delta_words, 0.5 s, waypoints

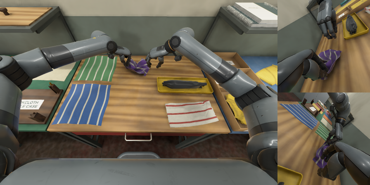R 92 430 503, -1 99 14, -97 -5 25, 30, tips 17 23 124, 26 70 125, 6 70 125, -13 40 67. L -79 457 546, 4 100 4, -84 5 -54, 0, tips 14 -41 124, 24 -49 124, 6 -49 125, -14 -43 56. Base. Head 0 55. Camera 1305, 0 82 57, 100 0 0

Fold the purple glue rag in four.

R right 0 open 1i500500500m500500500r500500500 L left 1 up 55 near 10 tipaway 1 ccw 2 tipleft 2 open 1t505478491i499512495m500509495r500500500 B500500500
